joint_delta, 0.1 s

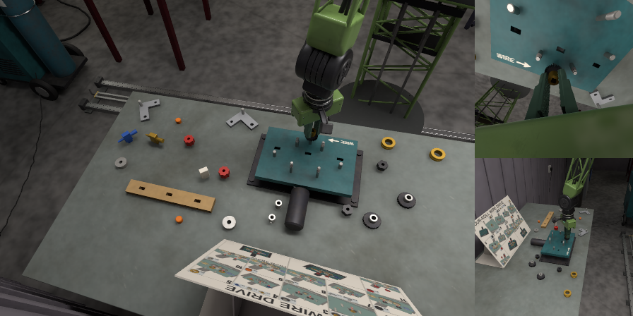R joints 4 49 114 -1 18 -58, 790 -46 948, 0 0 -100, 82 -57 0, 17. Torso joints 816. Base. Camera 1285 132 1648, -40 -37 -84, -56 82 -10

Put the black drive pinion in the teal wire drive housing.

R500502500500498500490 B500500500
